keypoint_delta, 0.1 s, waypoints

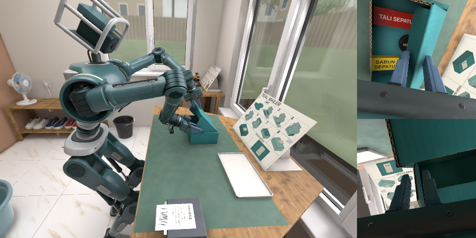R 131 450 790, 91 41 11, -12 -1 99, 20. L 132 383 940, 38 92 5, 92 -39 10, 24. Base. Camera 1329, 1 44 90, 100 -3 0

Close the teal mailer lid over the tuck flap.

R480490500 L500504500496502500504498500 B500500500
